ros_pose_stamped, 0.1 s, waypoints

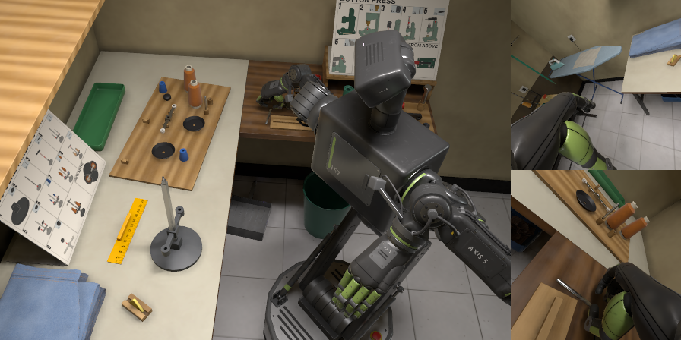R -149 -614 28, -13 -9 -99, 64 -77 -2, 8, tips 17 30 106, 18 64 108, 6 43 75, -10 40 66, -21 39 60. L 340 257 448, 0 -1 -100, -100 0 0, 96, tips 15 12 123, 21 -106 124, 4 -106 125, -13 -107 122, -28 -104 102. Base. Camera 793 489 1311, -41 -52 -75, -80 60 2
right_pose: {position: {x: -0.1491, y: -0.6142, z: 0.0281}, orientation: {x: 0.937, y: 0.341, z: -0.075, w: 0.019}}
right_gripper: {position: 0.0080}
right_thumb: {thumb_x: 0.0173, thumb_y: 0.0303, thumb_z: 0.1065}
right_index: {index_x: 0.0181, index_y: 0.0635, index_z: 0.1080}
right_middle: {middle_x: 0.0062, middle_y: 0.0432, middle_z: 0.0745}
right_ring: {ring_x: -0.0099, ring_y: 0.0400, ring_z: 0.0665}
right_little: {little_x: -0.0214, little_y: 0.0389, little_z: 0.0599}
left_pose: {position: {x: 0.3399, y: 0.2574, z: 0.4480}, orientation: {x: 0.707, y: -0.707, z: 0.002, w: 0.004}}
left_gripper: {position: 0.0960}
left_thumb: {thumb_x: 0.0151, thumb_y: 0.0120, thumb_z: 0.1231}
left_index: {index_x: 0.0211, index_y: -0.1057, index_z: 0.1242}
left_middle: {middle_x: 0.0040, middle_y: -0.1062, middle_z: 0.1253}
left_ring: {ring_x: -0.0125, ring_y: -0.1069, ring_z: 0.1215}
left_little: {little_x: -0.0281, little_y: -0.1044, little_z: 0.1022}
base: {forward: 0.0000, left: 0.0000, turn_left: 0.000}

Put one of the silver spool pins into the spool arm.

right_pose: {position: {x: -0.1489, y: -0.6137, z: 0.0043}, orientation: {x: 0.939, y: 0.337, z: -0.072, w: 0.021}}
right_gripper: {position: 0.0079}
right_thumb: {thumb_x: 0.0174, thumb_y: 0.0305, thumb_z: 0.1067}
right_index: {index_x: 0.0180, index_y: 0.0633, index_z: 0.1072}
right_middle: {middle_x: 0.0062, middle_y: 0.0432, middle_z: 0.0747}
right_ring: {ring_x: -0.0099, ring_y: 0.0400, ring_z: 0.0667}
right_little: {little_x: -0.0212, little_y: 0.0389, little_z: 0.0600}
left_pose: {position: {x: 0.3395, y: 0.2571, z: 0.4481}, orientation: {x: 0.707, y: -0.707, z: 0.000, w: 0.000}}
base: {forward: -0.0001, left: -0.0005, turn_left: 0.000}
